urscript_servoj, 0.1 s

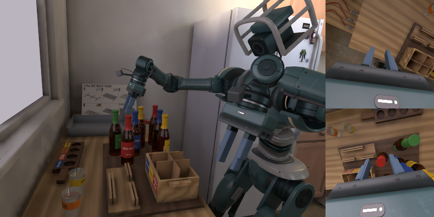R joints 82 38 -64 91 -111 96 44, 570 -195 1071, 34 3 -94, 6 -100 -1, 53. L joints 99 78 -80 126 -95 93 59, 404 329 1084, 34 5 -94, 20 -98 1, 30. Torso joints 414. Base. Camera 670 688 1291, -28 -93 -23, -96 27 6
servoj([1.4273, 0.6636, -1.1181, 1.5905, -1.9344, 1.6796, 0.7657]) # right
rq_move(132) # right
servoj([1.7220, 1.3613, -1.3995, 2.2058, -1.6503, 1.6211, 1.0332]) # left
rq_move(184) # left
set_torso([0.414])
set_base([0.000, 0.000, 0.0000])

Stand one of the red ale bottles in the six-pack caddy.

servoj([1.3614, 0.6786, -1.1396, 1.6134, -1.9769, 1.6125, 0.7781]) # right
rq_move(142) # right
set_base([0.000, 0.000, -0.0004])
